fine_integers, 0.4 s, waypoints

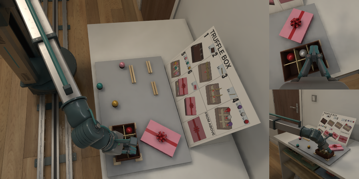R 477 -873 64, 62 -17 -77, -26 -97 0, 0. Camera 388 -1014 837, 17 45 -88, 98 -18 9
47661,-87271,6405,28467,-3788,10328,0

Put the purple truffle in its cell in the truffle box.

47916,-87386,6807,28462,-3780,10322,0
